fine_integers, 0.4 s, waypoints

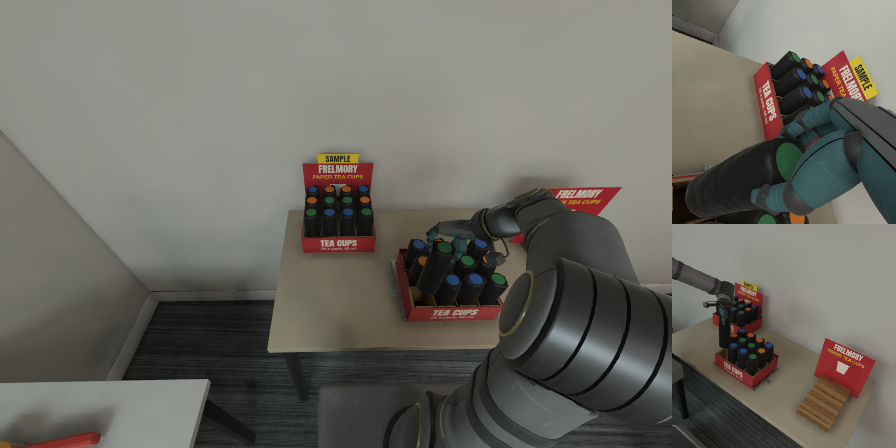R 409 -96 1047, 0 0 -100, 71 71 0, 36, tips 12 14 104, 19 62 106, 4 63 105. Base. Camera 20 157 1541, 70 -1 -71, -2 -100 0
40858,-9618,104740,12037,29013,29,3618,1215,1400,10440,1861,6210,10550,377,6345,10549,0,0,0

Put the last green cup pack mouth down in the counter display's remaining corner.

40801,-9605,100415,12061,28991,-32,2175,1414,3096,10140,1763,5099,10367,326,5596,10295,-3,-7,-1
